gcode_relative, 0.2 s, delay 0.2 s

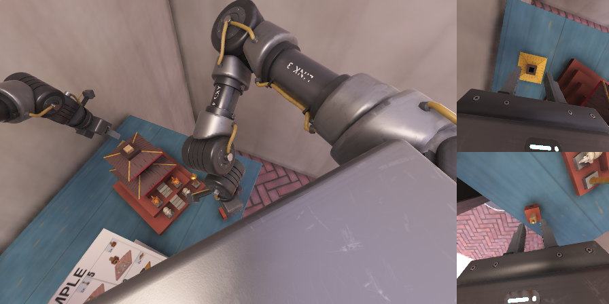R 284 -111 102, 0 0 -100, 100 4 0, 30. L 705 149 127, 21 -23 -95, -74 -67 0, 47. Base. Camera 111 -32 718, 47 -24 -85, -46 -89 0

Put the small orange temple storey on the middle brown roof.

T1 G91 G1 X0.3 Y0.5 Z-16.7 A0.0 B0.0 C0.5 S29.5
